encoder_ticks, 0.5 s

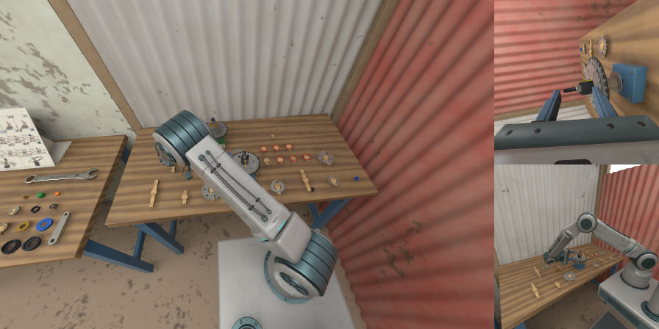R joints -47 56 -7 88 -43 103 -118, 472 167 155, -5 -98 -18, 2 18 -98, 52. Torso joints 565. Base. Head -7 52. Camera -3 141 729, 61 -7 -79, -12 -99 0
1516,2688,1973,3047,1563,3216,705,52,565,0,0,2048,1971,2644

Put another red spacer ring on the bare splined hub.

1618,2662,1969,2962,1697,3252,696,54,565,0,0,2048,1971,2644
